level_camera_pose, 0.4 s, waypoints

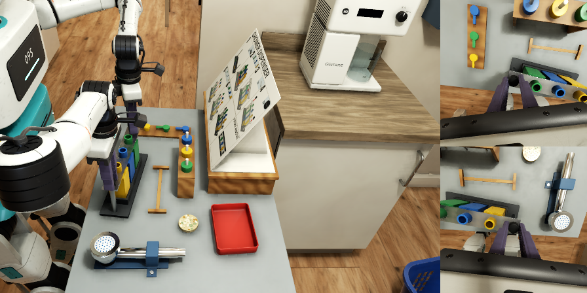R -213 684 624, 0 100 0, -1 0 -100, 25. L -200 685 854, 0 100 0, 33 0 -94, 25. Base. Camera 1638, 7 65 75, 100 -10 0
R447671406500600500499500400025 L450671463500600500533500406025 B500500500

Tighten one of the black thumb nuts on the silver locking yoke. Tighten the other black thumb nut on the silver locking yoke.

R447671406500600500421500439014 L450671463500600500446500416014
